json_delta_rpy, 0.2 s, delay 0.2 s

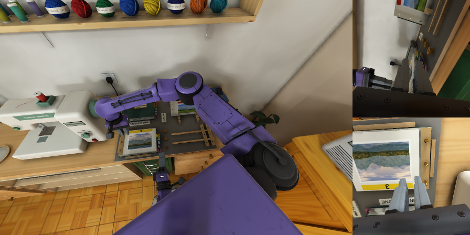R 523 39 861, 0 1 -100, 28 96 1, 16. L 323 -79 814, 92 -40 0, -4 -9 -100, 14. Base. Head -31 54. Camera 113 -38 1424, 50 -31 -81, -52 -85 0

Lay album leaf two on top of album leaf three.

{"right": {"position": {"x": 6.1, "y": -43.5, "z": 18.8}, "rotation": {"roll": 0.1, "pitch": -0.1, "yaw": 7.2}}}
